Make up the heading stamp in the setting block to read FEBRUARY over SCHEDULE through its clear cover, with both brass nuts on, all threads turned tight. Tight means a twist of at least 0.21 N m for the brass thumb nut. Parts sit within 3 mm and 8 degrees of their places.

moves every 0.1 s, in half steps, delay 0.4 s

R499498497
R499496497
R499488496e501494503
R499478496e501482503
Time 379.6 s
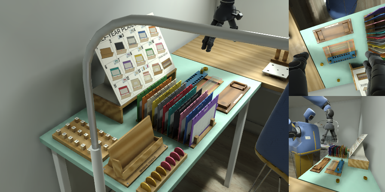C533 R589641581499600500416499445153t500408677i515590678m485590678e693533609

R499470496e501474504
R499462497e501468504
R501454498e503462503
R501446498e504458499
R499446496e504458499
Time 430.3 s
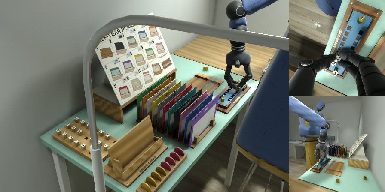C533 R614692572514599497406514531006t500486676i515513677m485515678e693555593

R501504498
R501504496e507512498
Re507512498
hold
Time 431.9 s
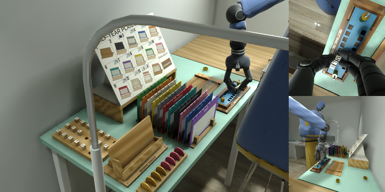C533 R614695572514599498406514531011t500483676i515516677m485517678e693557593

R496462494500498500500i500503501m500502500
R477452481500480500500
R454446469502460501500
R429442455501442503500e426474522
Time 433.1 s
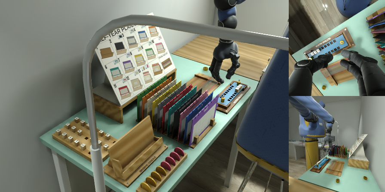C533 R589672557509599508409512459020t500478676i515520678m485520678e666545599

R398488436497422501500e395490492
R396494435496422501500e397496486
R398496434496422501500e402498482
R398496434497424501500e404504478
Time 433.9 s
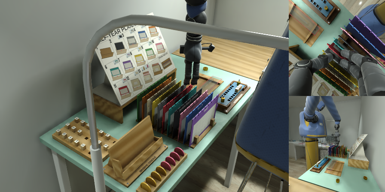C533 R545659529498600508509509401020t500478676i515520678m485520678e612533595

R393498438498422499500e412498456
R389500449498422499500e417498453
R386502463498422499500e425502454
R382508473498422499500e425502450
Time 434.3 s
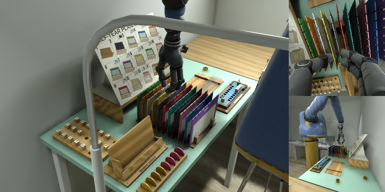C533 R518659513495600504570507429020t500478676i515520678m485520678e582532584

R380516478500420500500
R382526481502420501500
R390538482502422501500
R402554484502422501500e426520433
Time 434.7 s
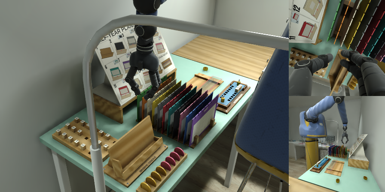C533 R496660503496600500596504474020t500478676i515520678m485520678e567531575

R416568487502424501500e431524433
R434574489501430503500e441532440
R448576492501438503500
R462566495503450503500
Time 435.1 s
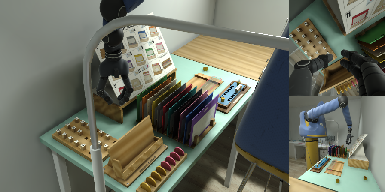C533 R470666498498600498594502535020t500478676i515520678m485520678e548533560

R471554498503460503500
R485538499501472503500
R496526499501482503500
R500512500
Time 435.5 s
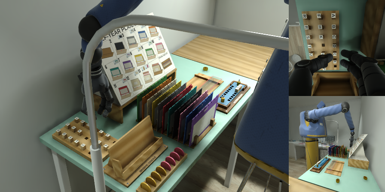C533 R453684495500600499558501582020t500478676i515520678m485520678e531540543

hold
R500498500500500500500
hold
hold
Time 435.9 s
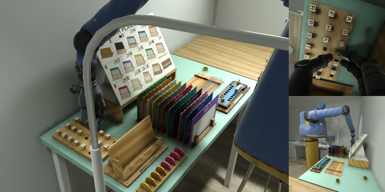C533 R450692495500600500541500591020t500478676i515520678m485520678e529543540

hold
hold
R503498499
hold
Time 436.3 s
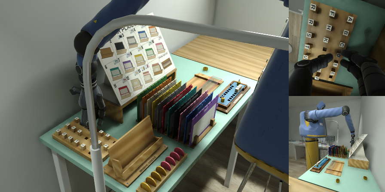C533 R450692495499600500540501591020t500478676i515520678m485520678e528544539

R503498499
hold
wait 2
R501508498
R501518498
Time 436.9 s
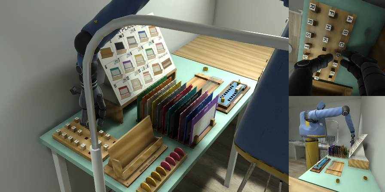C533 R450692495499600500541501591020t500478676i515520678m485520678e529543540

R499520497
R499516497t500503500i500496500m500496500
R501510496t500504500i500495500m500495500
R501504496t500504500i500495500m500495500
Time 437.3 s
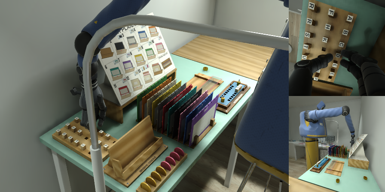C533 R450694495499600500541501591020t500478676i515520678m485520678e529544540

Rt500504500i500496500m500495500
Rt500500501i500499500m500499500
R501484496t500503499i500497499m500497499
R501468496t500504498i500496498m500496498
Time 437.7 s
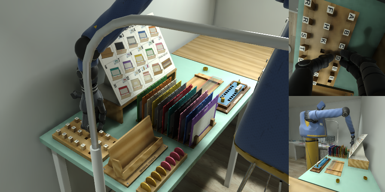C533 R450698495499600500541501591014t500481676i515517678m485517678e528547539

R504452499500514500500t500505498
R509440503500530500500i500497499m500496499
R524420509497548501500
R540402514497564501500i500499500m500496499
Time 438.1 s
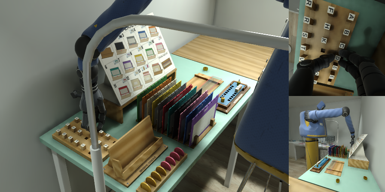C533 R450696495499600500541501591009t500483676i515514678m485514678e528547539

R548388519498574499500e559454560
R554386522498580499500e563452557
R567402526498582499500e573464564
R581426534498580499500e579480569
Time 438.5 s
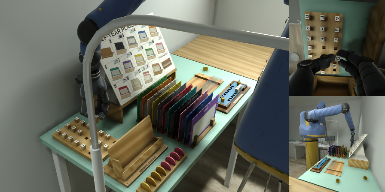C533 R454680497498600499565502576006t500484676i515511677m485514678e534540546

R600460542498580499500e589500577
R612488549498580499500e594514576
R618502549500580500500e597520573
R620502550500580500500e598518565
